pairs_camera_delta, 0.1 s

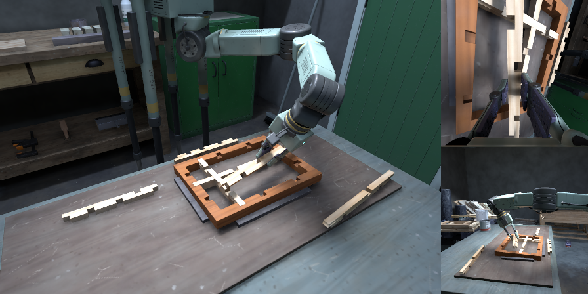R 133 26 753, -30 54 78, -59 -75 30, 23. Base. Camera 538, 0 -83 -55

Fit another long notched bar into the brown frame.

position x=-22 y=+14 z=-9 rotation rx=+2.5 ry=+5.6 rz=+6.1 grip=-23
